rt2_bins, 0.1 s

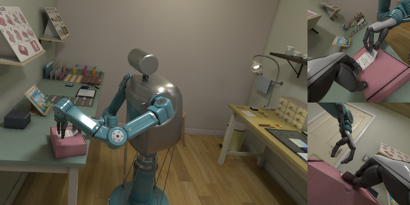R 492 -23 893, 82 5 -58, 58 -13 81, 0, tips 15 40 124, 21 49 125, 4 52 125. L 576 63 917, 0 0 -100, -4 100 0, 34, tips 15 -22 124, 21 -71 125, 4 -71 125. Base. Camera 733 1230 1570, -47 -81 -34, -88 44 16

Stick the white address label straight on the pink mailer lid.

0 128 128 128 128 128 128 255 128 128 128 128 128 128 128 128 128 129 113 125 128 128 128 166 128 128 128 128 128 128 128 128 128 128 128 128
